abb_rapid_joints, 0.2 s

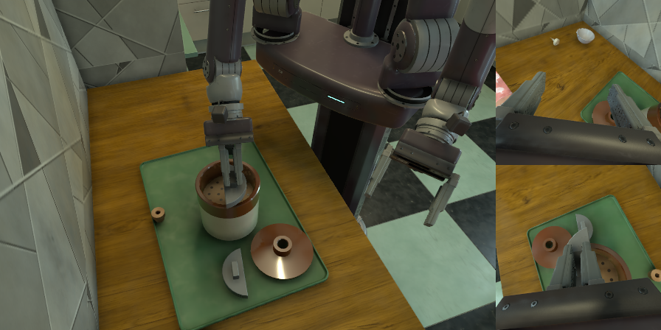R joints -20 20 32 110 133 27 20, 452 29 202, 42 50 -76, 76 -65 0, 14. L joints 48 -15 55 136 -42 -57 -172, 345 322 273, 86 12 -50, 18 -98 7, 94. Torso joints 778. Base. Camera 798 385 779, -50 -46 -73, -67 74 0
T_ROB_R: MoveAbsJ [-19.5,20.4,31.7,110.3,132.8,26.7,20.2], vmax, fine, tool0;
T_ROB_R: g_MoveTo 13.6;
T_ROB_L: MoveAbsJ [48.4,-15.2,55.4,136.0,-41.7,-57.2,-172.2], vmax, fine, tool0;
T_ROB_L: g_MoveTo 94.0;
Set_torso [777.7];
Set_base [0.0,0.0,0.0];

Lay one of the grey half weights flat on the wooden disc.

T_ROB_R: MoveAbsJ [-21.8,13.5,38.4,114.1,145.7,28.3,12.4], vmax, fine, tool0;
T_ROB_R: g_MoveTo 0.0;
T_ROB_L: MoveAbsJ [48.3,-15.2,55.4,136.0,-41.7,-57.2,-172.3], vmax, fine, tool0;
Set_base [-0.2,0.0,0.0];
